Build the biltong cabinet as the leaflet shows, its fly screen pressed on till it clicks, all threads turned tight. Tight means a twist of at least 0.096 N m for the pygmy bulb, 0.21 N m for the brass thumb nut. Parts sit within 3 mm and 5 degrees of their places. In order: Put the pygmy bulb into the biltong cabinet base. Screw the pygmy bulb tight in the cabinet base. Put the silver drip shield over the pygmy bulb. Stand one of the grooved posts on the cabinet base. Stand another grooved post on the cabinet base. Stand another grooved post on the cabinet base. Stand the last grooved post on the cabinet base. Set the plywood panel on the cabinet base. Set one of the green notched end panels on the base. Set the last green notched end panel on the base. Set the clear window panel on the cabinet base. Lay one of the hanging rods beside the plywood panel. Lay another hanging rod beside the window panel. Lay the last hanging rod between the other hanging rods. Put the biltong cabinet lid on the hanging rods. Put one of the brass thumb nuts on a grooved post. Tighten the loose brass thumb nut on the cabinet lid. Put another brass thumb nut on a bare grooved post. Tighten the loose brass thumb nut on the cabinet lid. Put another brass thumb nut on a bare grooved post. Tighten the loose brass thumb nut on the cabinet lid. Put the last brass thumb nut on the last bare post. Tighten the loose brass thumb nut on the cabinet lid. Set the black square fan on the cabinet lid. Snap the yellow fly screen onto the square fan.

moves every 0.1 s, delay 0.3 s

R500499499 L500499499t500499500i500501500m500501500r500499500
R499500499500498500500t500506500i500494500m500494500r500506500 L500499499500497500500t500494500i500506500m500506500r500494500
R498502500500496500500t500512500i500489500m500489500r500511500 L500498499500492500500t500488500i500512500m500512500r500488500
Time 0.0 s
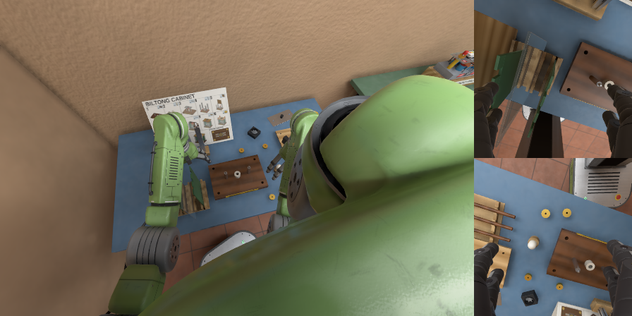C562 R553665335500600500417500444126t518426647i518574647m482574647r482426647e537629265 L458665332500600500582500557126t518574647i518426647m482426647r482574647e457618256

R496504502500493500500t500511500i500489500m500489500r500511500 L500497498500485500500t500489500i500512500m500512500r500488500
R494505504500489500500t500509499i500490499m500490499r500510499 L500497498500478500500t500491500i500511500m500511500r500489500
R492507506501485500500t500506500i500489500m500489500r500511500 L499496499500471500500t500494500i500511500m500511500r500489500
R490509507501482500500t500505500i500489500m500489500r500511500 L499495499501466500500t500495500i500511500m500511500r500489500
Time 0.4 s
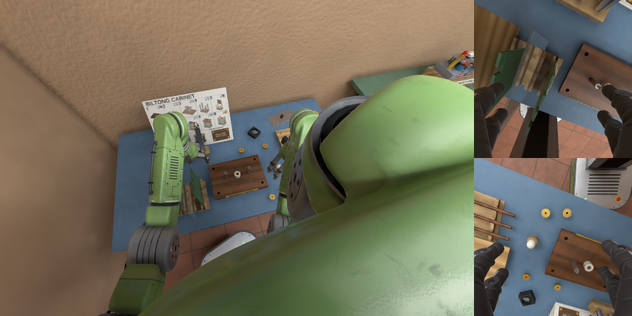C562 R553666336500600500420500440114t518435647i518565647m482565647r482435647e537629265 L458665332500600500578500563114t518565647i518435647m482435647r482565647e457619257

R488511508500479500500t500505500i500488500m500488500r500512500e502501503 L500495499500464500500t500495500i500511500m500511500r500489500
R488512509500476500500t500507500i500489500m500489500r500511500e502499504 L500495498500464500500t500493500i500511500m500511500r500489500
R487512510500476500500t500508500i500489500m500489500r500511500 L500494499500464500500t500492500i500511500m500511500r500489500
R487512510501476500500t500508500i500488500m500488500r500512500 L500496498500463500500t500491500i500512500m500512500r500488500
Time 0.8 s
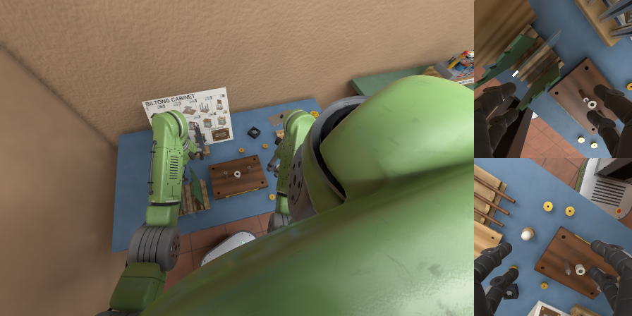C562 R549670339500600500436500423093t518443647i518552647m482552647r482448647e537631266 L458663332500600500543500590092t518556647i518449647m482449647r482551647e457620257

R487513509501476500500t500509500i500488500m500488500r500512500 L500495499500463500500t500491500i500512500m500512500r500488500
R487513509501475501500t500509500i500488500m500488500r500512500 L500495498500463500500t500491500i500512500m500512500r500488500
R487512510500475501500t500509500i500488500m500488500r500512500 L499494499500464500500t500492500i500506500m500506500r500494500
R487512510500476500500t500511500i500489500m500489500r500511500 L500495499500464500500t500489500i500506500m500506500r500494500e500495501
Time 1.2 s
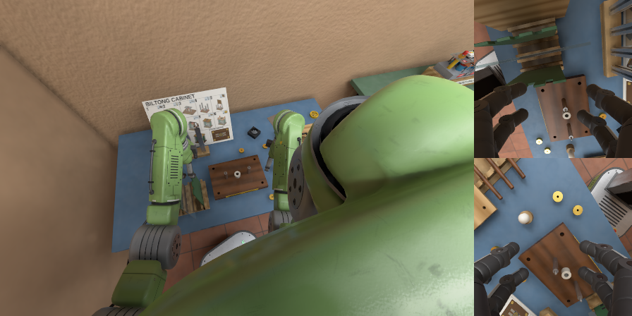C562 R543676344500600500467500406069t518453647i518538647m482538647r482462647e538631269 L458662332500600500490500600068t518546647i518462647m482462647r482538647e457621258

R487513509501476500500t500512500i500494500m500494500r500506500 L500495499500463500500t500488500i500504500m500504500r500496500e500494501
R487513509501475500500t500512500i500496500m500496500r500504500 L500495498500463500500t500499499i500504499m500504499r500496499e500494500
R487513509500475500500t500501499i500497499m500497499r500503499 L499495498500464500500t500489497i500519494m500519494r500481494e500494500
R487512510501476501500t500511497i500481494m500481494r500519494 L500495499500464500500t500496500i500501500m500501500r500499500e500495501
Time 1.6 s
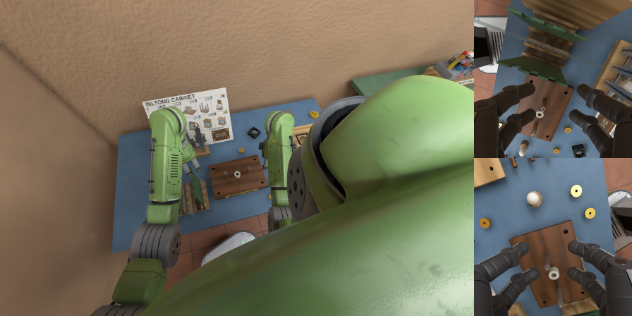C562 R538682348500600499503499400043t518466647i518525647m482525647r482475647e539633272 L458660332500600500440500580047t518534647i518471647m482471647r482529647e457621258

R488512510501476501500t500503500i500499500m500499500r500501500 L500496499500463500500t500490498i500511497m500511497r500489497e500497502
R487512510501476500500t500503501i500504501m500504501r500496501 L500494499500463500500t500501501i500492502m500492502r500508502e500494500
R487512510501476500500t500500501e498504511 L500494498500463500500e500494500
R488513509500476500500 L499495498500463500500e500495500
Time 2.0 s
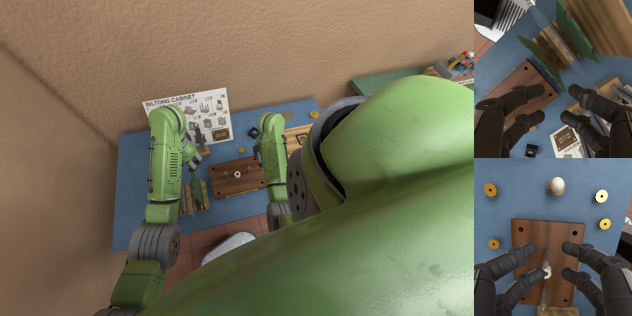C562 R532688353500600500539500408022t518477645i518514644m482514644r482486644e539634276 L458658332500600500408500538029t518525646i518481645m482481645r482519645e458619258

R488511508500477500500t500501500 L499495498500465500500i500496501m500496501r500504501e500493500
R489509508501480501500 L500495499500468500500e500495501
R491509506501483501500 L500497498500473500500e500497501
R492507505501485500500 L500497499501478500500
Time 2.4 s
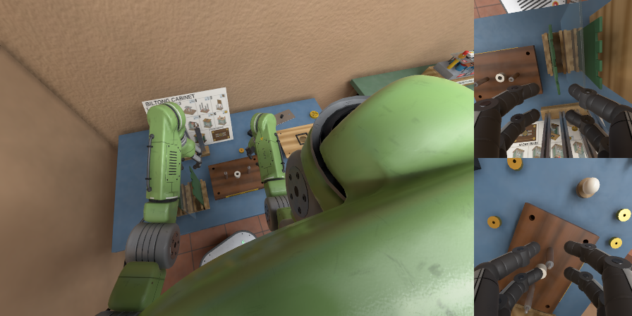C562 R527693357500600499569499427028t518478646i518522646m482522646r482478646e538635281 L458656332500600500401500485035t518526646i518475646m482475646r482525646e458617258

R493505505501488500500 L499497499501485500500
R495505503500490500500 L499498498500490500500
R496503502500493500500
R497501500500496500500 L500499498500498500500
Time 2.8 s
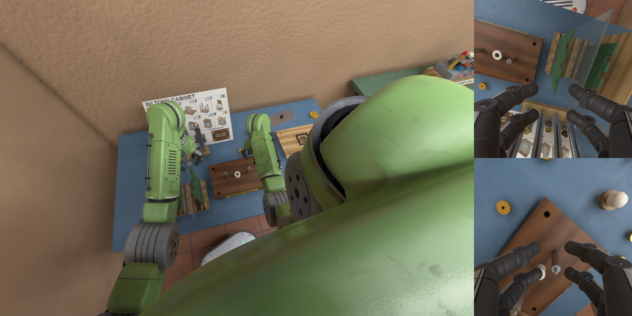C562 R523697361500600500585500447028t518478646i518522646m482522646r482478646e537635284 L458655332500600500414500450036t518526646i518474646m482474646r482526646e458615258

R499500499
R500499499501499500500
hold
R500499499500500500500
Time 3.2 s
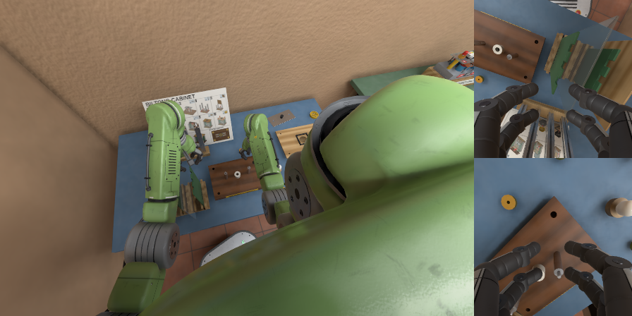C562 R522699362500600500589500455028t518478646i518522646m482522646r482478646e536635286 L458654332500600500417500444036t518526646i518474646m482474646r482526646e458616258

L500500499
hold
hold
hold
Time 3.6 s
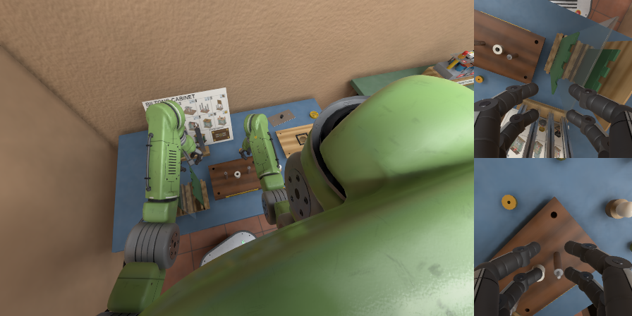C562 R522699362500600500589500455028t518478646i518522646m482522646r482478646e536635286 L458654332500600500417500444036t518526646i518474646m482474646r482526646e458616258

hold
R499498497 L500498497
hold
L499499497
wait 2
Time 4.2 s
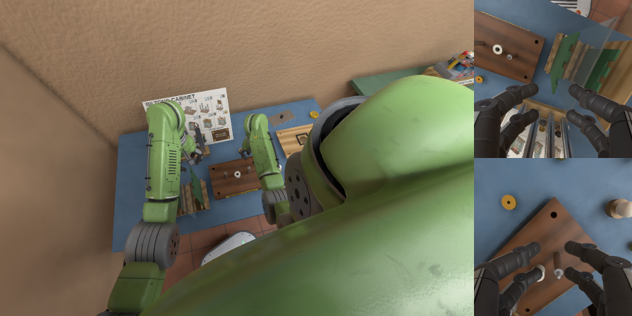C562 R522699362500600500589500455028t518478646i518522646m482522646r482478646e536635286 L458654332500600500417500444036t518526646i518474646m482474646r482526646e458616258

B500500498
B500499489
B499499473
B499498456
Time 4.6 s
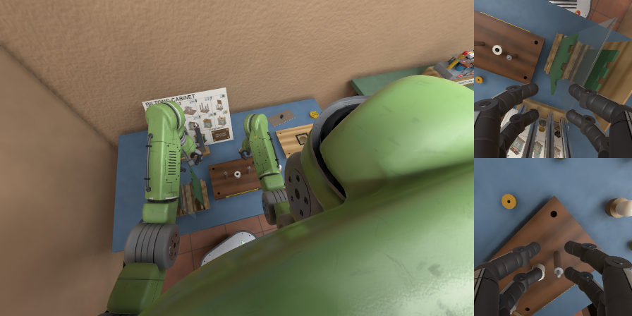C562 R522699361500600500589500455028t518478646i518522646m482522646r482478646e536635286 L458654331500600500417500444036t518526646i518474646m482474646r482526646e458616258

B499497443
B499496436
B498496434
B498497439
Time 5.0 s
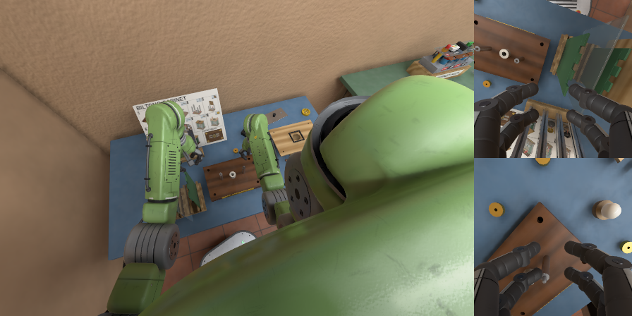C562 R522699361500600500589500455028t518478646i518522646m482522646r482478646e537635286 L458654331500600500417500444036t518526646i518474646m482474646r482526646e458616258

B499498449
B499498464
B499499482
hold
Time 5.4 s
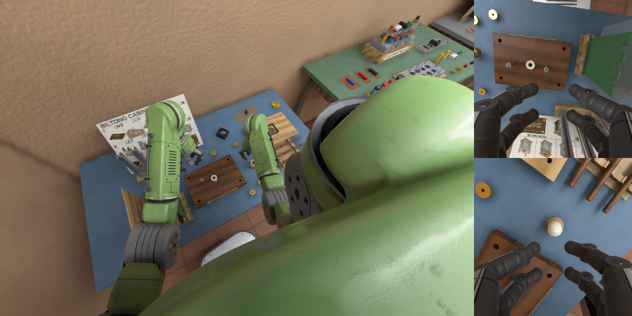C562 R522699361500600500589500455028t518478646i518522646m482522646r482478646e536635285 L458654331499600500417499444036t518526646i518474646m482474646r482526646e457616257

hold
hold
hold
hold
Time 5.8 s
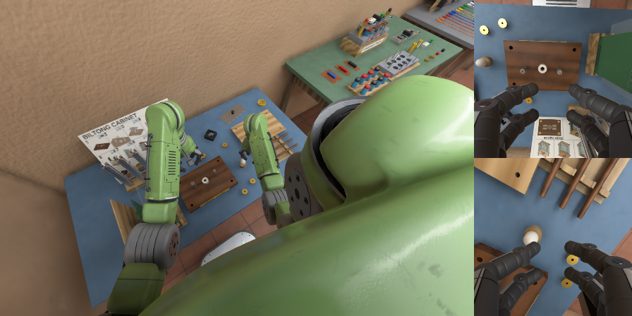C562 R521699361500600500589500455028t518478646i518522646m482522646r482478646e536635285 L458654331499600500417500444036t518526646i518474646m482474646r482526646e457616258

hold
hold
hold
R494502502
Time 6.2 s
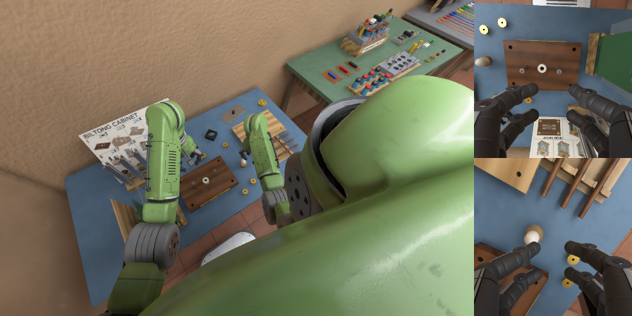C562 R522699361500600500589500455028t518478646i518522646m482522646r482478646e537635285 L458654331500600500417500444036t518526646i518474646m482474646r482526646e458616258

R489506506500501500500
R485511510
R483513511500501500500
R486510508
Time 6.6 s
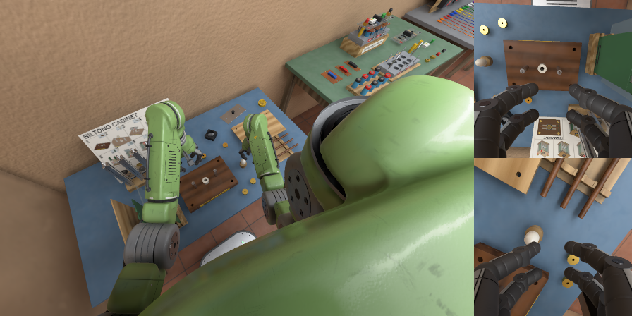C562 R521699362500600500589500455028t518478646i518522646m482522646r482478646e536635286 L458654331500600500417500444036t518526646i518474646m482474646r482526646e458616258

R491506504
R496503501
hold
hold
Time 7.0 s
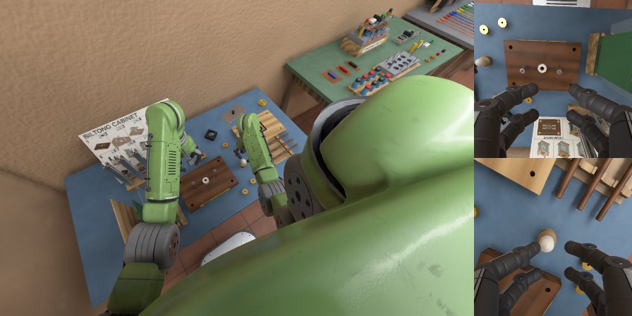C562 R515704366501600499589499454028t518478646i518522646m482522646r482478646e534635292 L458654331500600500417500444036t518526646i518474646m482474646r482526646e458616257

hold
hold
hold
R500500499
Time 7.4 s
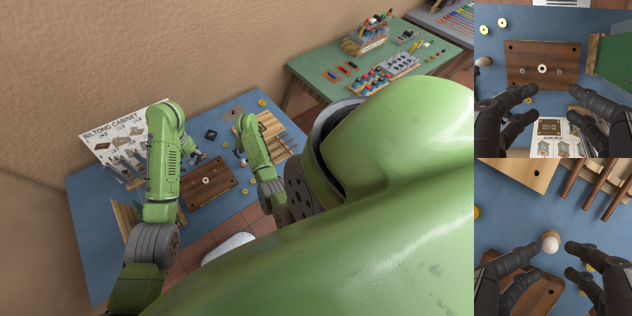C562 R514705367500600500589500454028t518478646i518522646m482522646r482478646e534635293 L458654331500600500417500444036t518526646i518474646m482474646r482526646e458616258

R500501499
hold
hold
hold
R498506498
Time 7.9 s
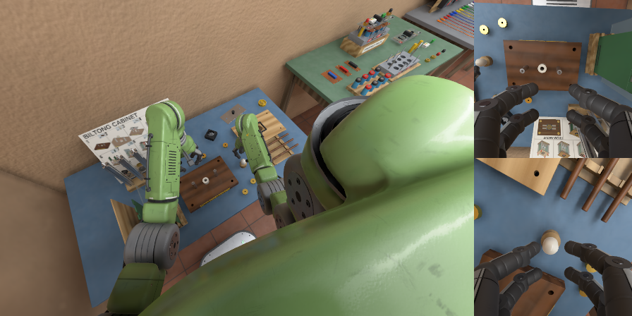C562 R514705367500600500589500454028t518478646i518522646m482522646r482478646e534635293 L458654331500600500417500444036t518526646i518474646m482474646r482526646e458616258

R496513498
R496517499
R497518499
R498518498
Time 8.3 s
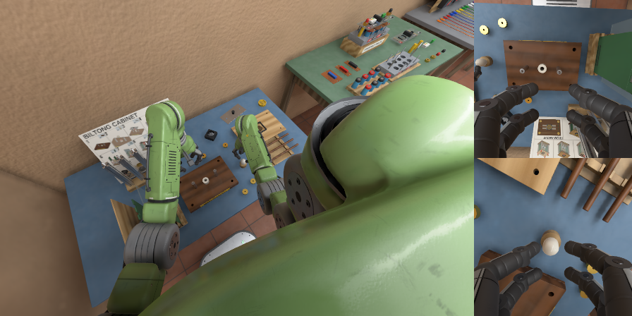C562 R513708367500600499589499454028t518478646i518522646m482522646r482478646e533635293 L458654331500600500417500444036t518526646i518474646m482474646r482526646e458616258

R499517499t500502500i500498500m500498500r500502500
R500513499t500505500i500496500m500496500r500504500
R500508499i500496500m500496500r500504500
R500504498t500505500i500496500m500496500r500504500
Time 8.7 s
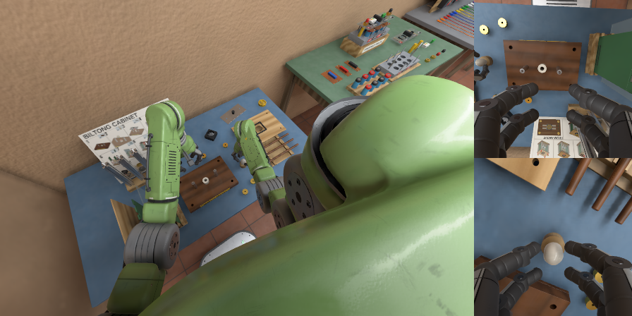C562 R512715367500600499589499454028t518478646i518522646m482522646r482478646e533636294 L458654331500600500417500444036t518526646i518474646m482474646r482526646e458616258

Rt500505500i500496500m500496500r500504500
Rt500505500i500496500m500496500r500504500
Rt500505500i500496500m500496500r500504500
Rt500505500i500496500m500496500r500504500
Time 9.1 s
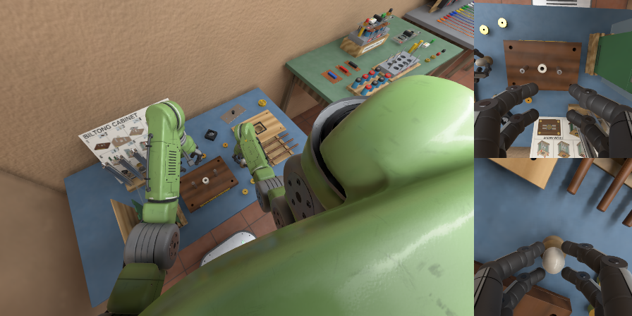C562 R512719367500600500589499454018t518484646i518518646m482518646r482482646e533637295 L458654331500600500417500444036t518526646i518474646m482474646r482526646e458616257

R500500499t500505500i500496500m500496500r500504500
Rt500505500i500495500m500495500r500505500
R500499499t500505500i500495500m500495500r500505500
Ri500495500m500495500r500505500
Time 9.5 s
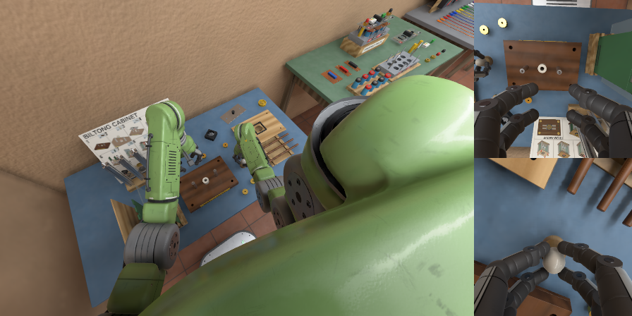C562 R512719367500600500589500454007t518490646i518513646m482513646r482487646e533637295 L458654331500600500417500444036t518526646i518474646m482474646r482526646e458616258

Ri500497500m500495500r500505500
R500498499i500497499m500497499r500502499 L499499497
R500492499t500516491i500477488m500478488r500521488 L494497492
R500483499t500529480i500460471m500461471r500538471 L486497485e495495487
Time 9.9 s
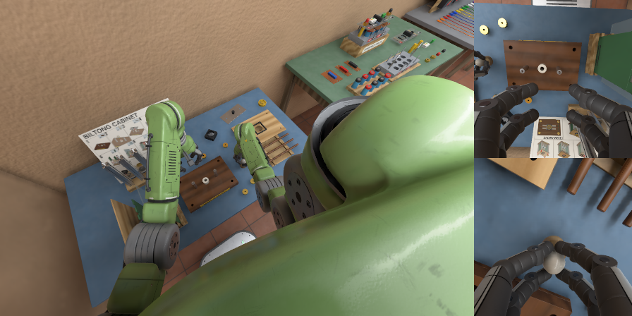C562 R512719367500600500589500454000t519494647i518510647m482510647r482491647e533637295 L458654331500600500417500444036t518526646i518474646m482474646r482526646e458616258

R499473498501499500500t499536471i500452457m500453457r500546458 L474498473e492493475
R498467498501497500500t499534473i500453458m500455460r500545461 L465498463e490492466
R496471496500492500500t499533474i500454459m500456461r500544462 L460498458e491493464
R493477495500487500500t499533475 L460498458
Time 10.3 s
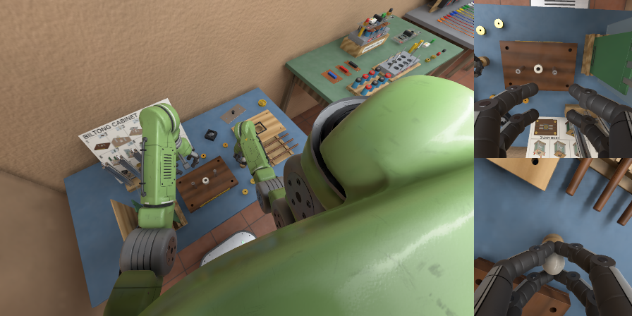C562 R512715367500600500589500454000t520497645i518507646m482505645r482495644e533636294 L454654327500600500417500444036t518526646i518474646m482474646r482526646e457615254

R491482494499484500500 L465499464
R490484494499483500500 L472499472
R488486493500483500500 L481500481
R486486492500483500500 L489499488
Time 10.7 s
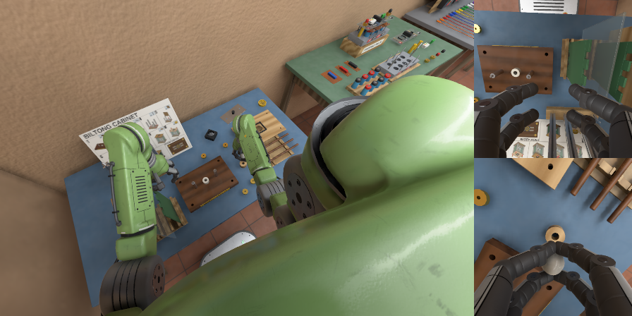C562 R510703366500600501594500467000t520498644i518507646m482505644r482496644e533635292 L438653311500600501417501444036t518526646i518474646m482474646r482526646e453613240

R485487490500481500500
R483487489500480500500 L499499497
R481487488500480500500
R480488488500479500500 L500500499
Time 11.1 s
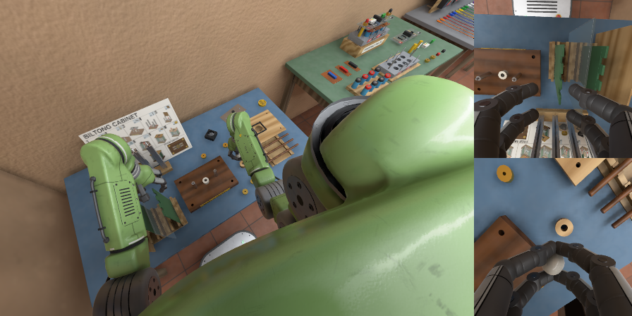C562 R505697363500600500600500492000t520499644i518507646m482505644r482496644e533634290 L431653303500600500417500444036t518526646i518474646m482474646r482526646e453613233

R479490487499478500500
R478491486499477500500
R476492485500476500500
R475492485500476501500
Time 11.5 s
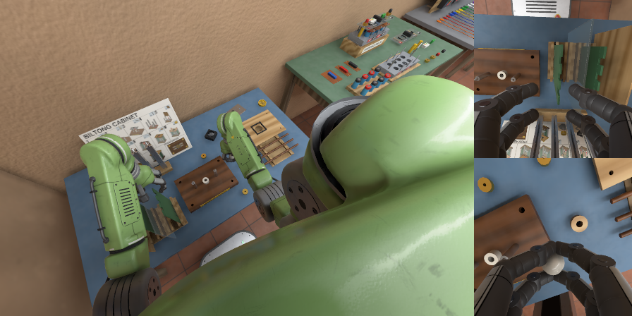C562 R497692358500600501597500523000t520499644i518507646m482505644r482496644e532633289 L430653303500600500417500444036t518526646i518474646m482474646r482526646e453613233

R472493483499474501500
R470494482499471500500
R470495482500470500500
R471495483500473500500
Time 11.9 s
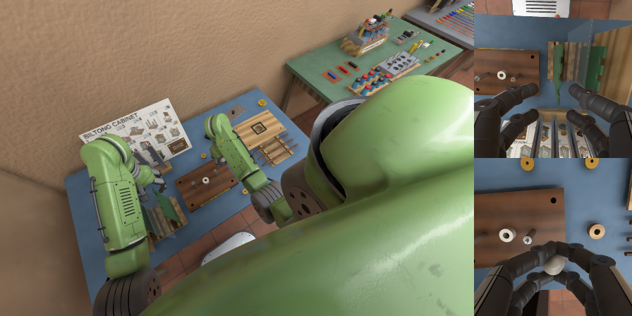C562 R486689352500600500583500555000t520499644i518507646m482505644r482496644e530631288 L431653303500600500417500444036t518526646i518474646m482474646r482526646e453613233

R474497485500476501500
R478497488500479501500
R482498489500482501500
R484499490500484500500
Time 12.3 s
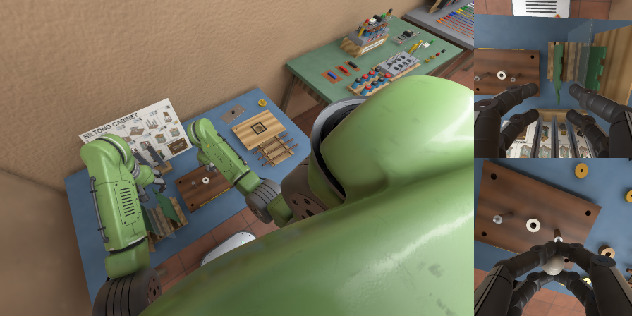C562 R473687345501600500553499585000t520499644i518507646m482505644r482496644e526629288 L431653304500600500417500444036t518526646i518474646m482474646r482526646e453613233

R487499492500487500500
R491499494499491500500
R495499496
R499499498500499501500i500453459
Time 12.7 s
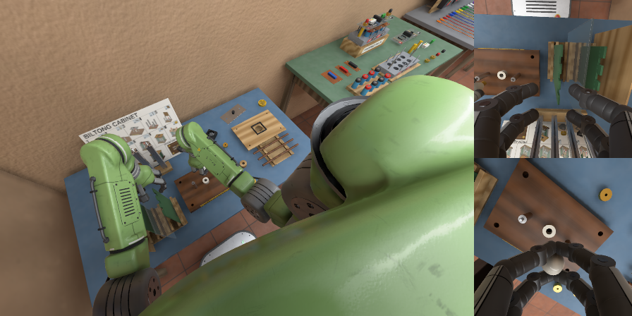C562 R466687340501600501529499596000t520499644i518507646m482505644r482496644e523628288 L431653304500600500417500444036t518526646i518474646m482474646r482526646e453613233

hold
hold
hold
hold
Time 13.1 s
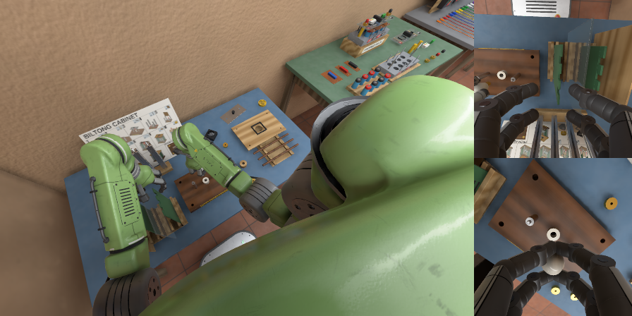C562 R464687339500600500524500597000t520499644i518507646m482505644r482496644e522628288 L431653303500600500417500444036t518526646i518474646m482474646r482526646e453613233

hold
L501501500
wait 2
L500500499
hold
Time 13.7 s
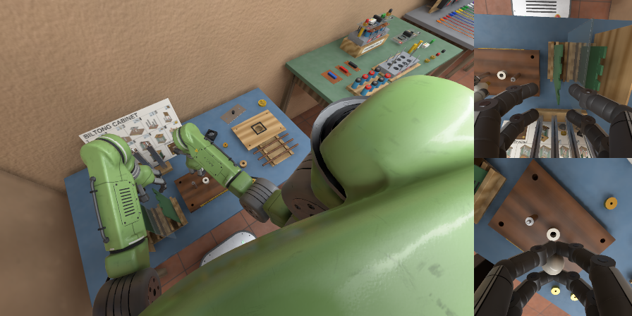C562 R464687339500600500524500597000t520499644i518507646m482505644r482496644e522628288 L431653304500600500417500444036t518526646i518474646m482474646r482526646e453613233

R500502499
R500509500 L501499499
R501519500
R502528500
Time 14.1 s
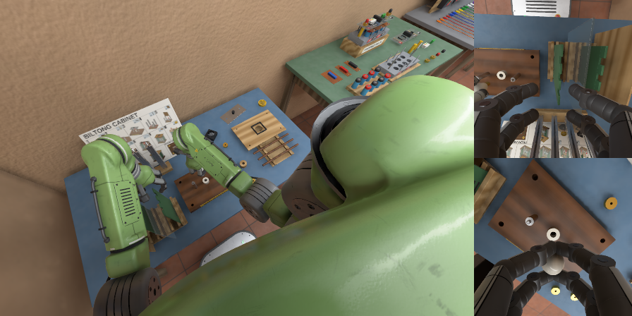C562 R464687339500600500524500597000t520499644i518507646m482505644r482496644e522628288 L431654304500600500417500444036t518526646i518474646m482474646r482526646e453613233

R502533499500499500500
R502530499
R501523499
R501515499
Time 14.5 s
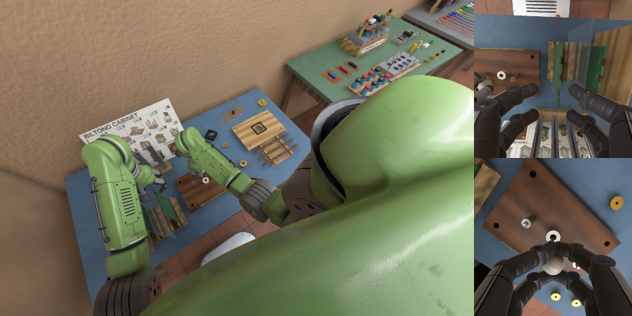C562 R464694339500600500524500597000t520499644i518507646m482505644r482496644e522630289 L431653304500600500417500444036t518526646i518474646m482474646r482526646e453613233

R501510499
R501507499
R500507499
R500507499
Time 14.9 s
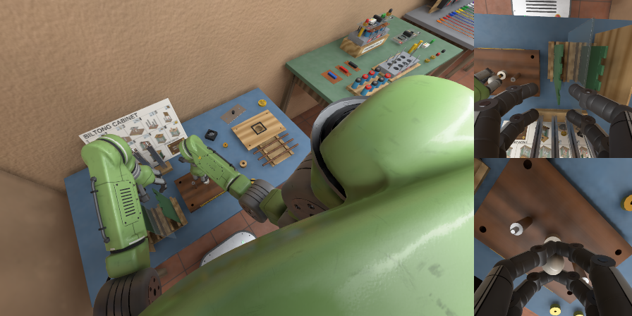C562 R464705339500600500523500597000t520499644i518507646m482505644r482496644e522632289 L431653304500600500417500444036t518526646i518474646m482474646r482526646e453613233

R501507499
R501507499
R501507499
hold
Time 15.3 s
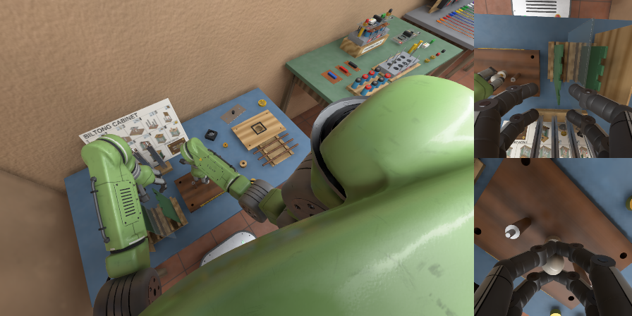C562 R464708339500600500523500597000t520499644i518507646m482505644r482496644e521633289 L431653304500600500417500444036t518526646i518474646m482474646r482526646e453613233

R500501499
hold
hold
hold
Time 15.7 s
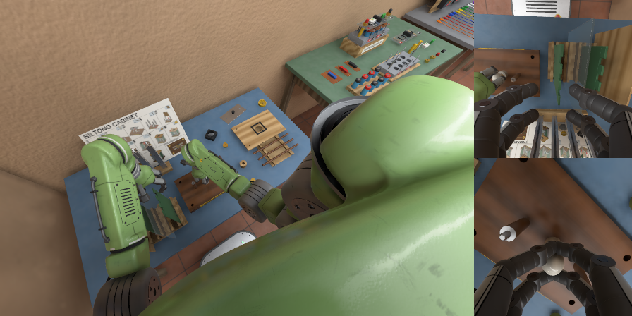C562 R464711339500600500523500597000t520499644i518507646m482505644r482496644e521633289 L431653304500600500417500444036t518526646i518474646m482474646r482526646e453613233

R500500499500504500500
R500500499500522500500
R500501499500541500500
R500500499500551500500
R500500499500554500500
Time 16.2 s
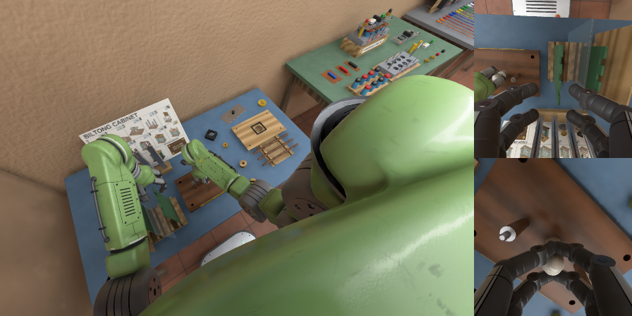C562 R464711339500600500525500597000t520499644i518507646m482505644r482496644e521633289 L430653304500600500417500444036t518526646i518474646m482474646r482526646e453613233

R500500500500555500500
R500500500500554500500
R500500500500553500500
R500500500500554500500
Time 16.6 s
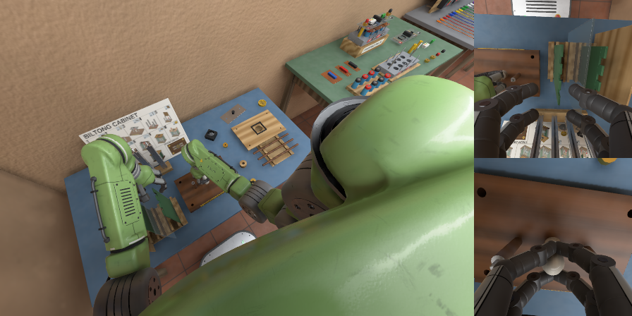C562 R464711339500600500580500560000t520499644i518507646m482505644r482496644e521634289 L431653304500600500417500444036t518526646i518474646m482474646r482526646e453613233

R500500500500554500500
R501500500500553500500
R501500500500553500500
R501500500500554500500
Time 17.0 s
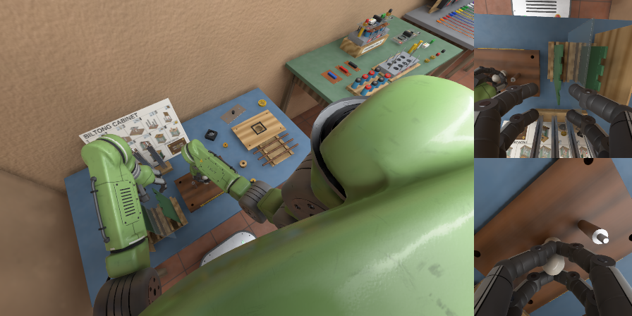C562 R464711339500600500599500485000t520499644i518507646m482505644r482496644e521635289 L431653304500600500417500444036t518526646i518474646m482474646r482526646e453613233

R501500500500554500500
R501500499501554500500
R501500499501553500500
R501500500500553501500
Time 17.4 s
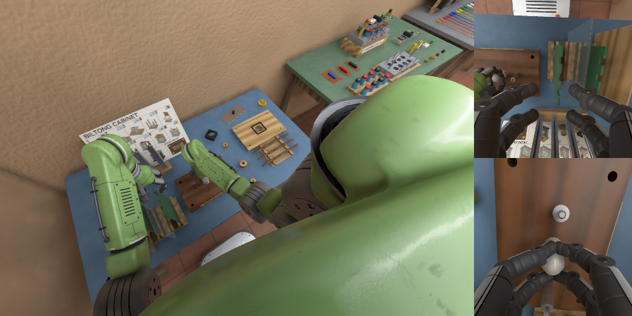C562 R464711339500600500560500420000t520499644i518507646m482505644r482496644e522636289 L431653304500600500417500444036t518526646i518474646m482474646r482526646e453613233

R501499500500554501500
R501499499500554500500
R501499499500553500500
R501499499500553500500
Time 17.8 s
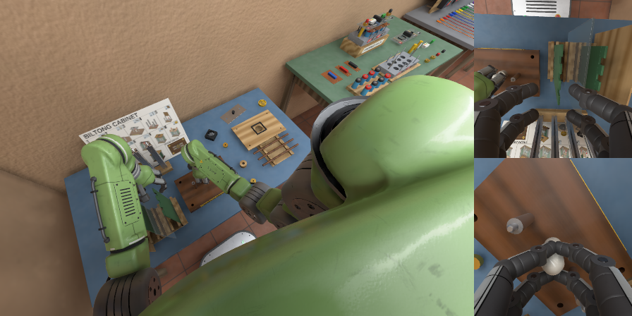C562 R464711339500600500485500401000t520499644i518507646m482505644r482496644e522637289 L431653304500600500417500444036t518526646i518474646m482474646r482526646e453613233

R501499499500554500500
R501499499500554500500
R501499499501553500500
R501499499501553500500
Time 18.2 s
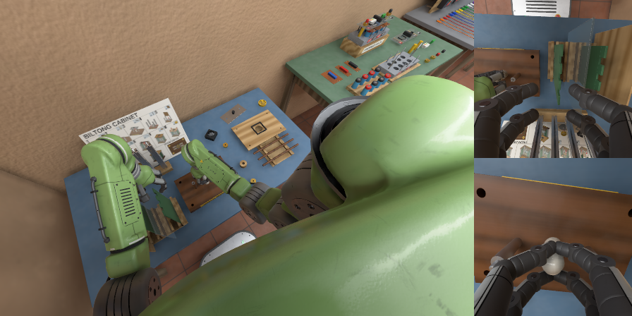C562 R464711339500600500420500440000t520499644i518507646m482505644r482496644e522638289 L431653304500600500417500444036t518526646i518474646m482474646r482526646e453613233

R501499499501554501500
R501499499500554501500
R500499499500553500500
R500499499500550500500t498531476i500453460m500456462r500543463
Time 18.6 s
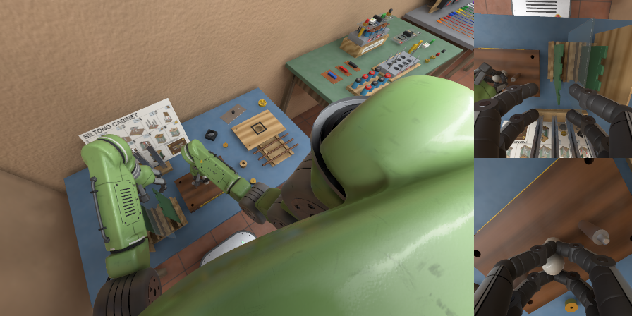C562 R464711339500600500401500514000t520499644i518507646m482505644r482496644e522638289 L431653304500600500417500444036t518526646i518474646m482474646r482526646e453613233

R500499499500532500500t498522485i500463473m500466475r500533476
R500499499500512500500t499501497i500488492m500491494r500509494
Rt499485502i500508500m500511501r500489502
Rt499484502i500511501m500513502r500487502
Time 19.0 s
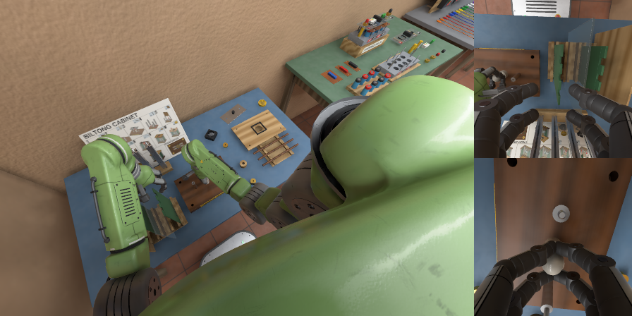C562 R464711339500600500439500579000t520499644i518507646m482505644r482496644e522639288 L431653304500600500417500444036t518526646i518474646m482474646r482526646e453613233

Ri500511502r500486503
Rt499494501i500508502m500508502r500489502
Ri500503501m500503501r500496501
Rm500501500r500501500
